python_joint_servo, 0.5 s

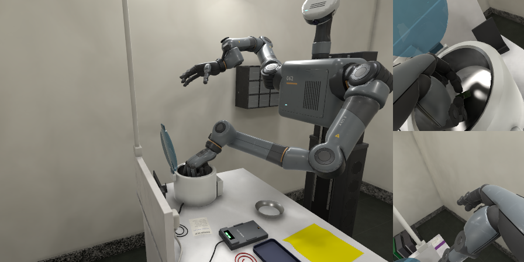R joints 61 138 -40 143 -108 43 -46, 476 -275 437, 71 40 -59, 55 -83 9, 96, tips 17 -13 122, 29 106 124, 6 107 125, -18 107 121. L joints 36 12 -59 90 -1 -81 71, 567 -62 68, 6 0 -100, -100 -3 -6, 1, tips 17 -32 108, 25 -54 109, 6 -44 66, -13 -41 58. Torso joints 690. Camera 879 698 484, -38 -89 -25, -92 39 -2
right.servo_j([1.064, 2.401, -0.701, 2.504, -1.889, 0.753, -0.797])
right.gripper.move(0.096)
right.move_thumb(0.017, -0.013, 0.122)
right.move_index(0.029, 0.106, 0.124)
right.move_middle(0.006, 0.107, 0.125)
right.move_ring(-0.018, 0.107, 0.121)
left.servo_j([0.623, 0.215, -1.027, 1.576, -0.021, -1.418, 1.233])
left.gripper.move(0.001)
left.move_thumb(0.017, -0.032, 0.108)
left.move_index(0.025, -0.054, 0.109)
left.move_middle(0.006, -0.044, 0.066)
left.move_ring(-0.013, -0.041, 0.058)
torso.move(0.690)

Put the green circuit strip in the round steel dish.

right.servo_j([1.065, 2.401, -0.700, 2.506, -1.890, 0.754, -0.795])
left.servo_j([0.677, 0.234, -0.947, 1.747, 0.046, -1.594, 1.158])
left.move_thumb(0.018, -0.038, 0.106)
left.move_index(0.025, -0.049, 0.106)
left.move_middle(0.006, -0.045, 0.063)
left.move_ring(-0.013, -0.042, 0.057)
